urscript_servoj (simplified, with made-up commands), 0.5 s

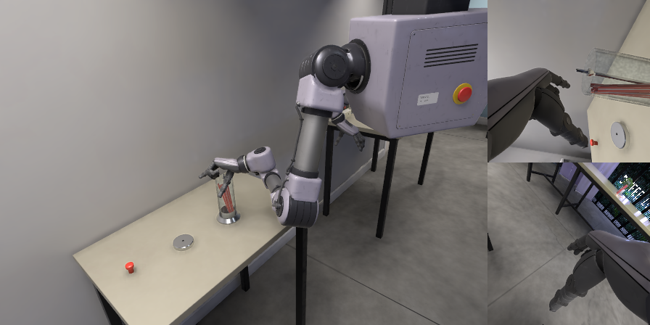R joints 55 -7 25 149 101 -49, 587 -185 134, 6 1 -100, -56 -82 -4, 96, tips 15 -12 123, 26 105 124, 5 106 125, -16 106 122, -40 102 103. L joints -19 17 104 -58 -73 48, 326 518 199, -18 74 -65, -77 -51 -38, 70, tips 16 11 123, 26 -105 125, 5 -43 74, -11 -40 66, -27 -38 59. Torso joints 645. Base. Camera -656 561 763, 88 -16 -45, -21 -97 -8
right: servoj([0.9520, -0.1190, 0.4413, 2.5921, 1.7666, -0.8518])
right: rq_move(0)
right: set_thumb([0.015, -0.012, 0.123])
right: set_index([0.026, 0.105, 0.124])
right: set_middle([0.005, 0.106, 0.125])
right: set_ring([-0.016, 0.106, 0.122])
right: set_little([-0.040, 0.102, 0.103])
left: servoj([-0.3370, 0.2943, 1.8126, -1.0168, -1.2802, 0.8328])
left: rq_move(68)
left: set_thumb([0.016, 0.011, 0.123])
left: set_index([0.026, -0.105, 0.125])
left: set_middle([0.005, -0.043, 0.074])
left: set_ring([-0.011, -0.040, 0.066])
left: set_little([-0.027, -0.038, 0.059])
set_torso([0.645])
set_base([0.000, 0.000, 0.0000])

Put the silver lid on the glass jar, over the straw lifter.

left: servoj([-0.4550, 0.5571, 1.8556, -0.5357, -1.2981, 1.1597])
left: rq_move(66)
left: set_thumb([0.016, 0.012, 0.123])
